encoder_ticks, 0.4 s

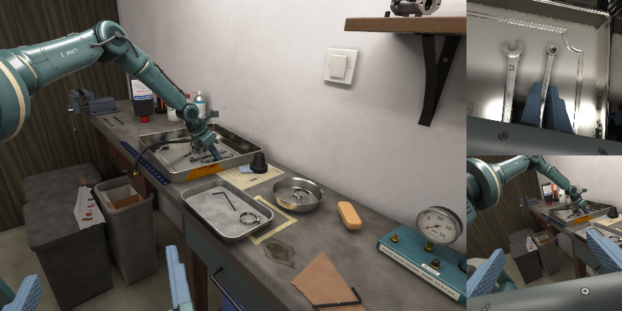R joints 31 28 -20 104 -58 83 -59, 384 -60 235, -31 95 -7, 95 31 3, 110. L joints -52 119 -11 72 152 -11 172, 442 681 18, 45 26 -86, 51 -86 0, 9. Torso joints 457. Camera 497 -241 445, 1 91 -42, 100 0 3
2406,2371,1821,3230,1388,2994,1375,110,1460,3397,1920,2866,3777,1919,4003,9,457

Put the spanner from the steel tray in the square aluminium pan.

2406,2371,1821,3230,1389,2994,1376,110,1477,3398,1907,2873,3776,1912,4005,20,456
